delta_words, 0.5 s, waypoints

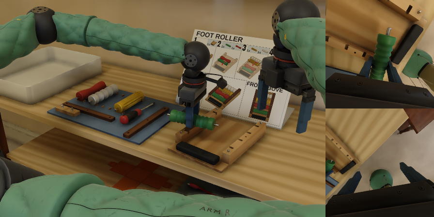R 259 362 703, 0 100 1, 47 1 -88, 110. L 91 530 994, 0 100 0, -44 -1 -90, 39. Base. Camera 611, 0 44 90, 100 0 0

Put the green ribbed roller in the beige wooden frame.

R right 0 L right 44 down 3 near 47 cw 13 close 39 B500500500
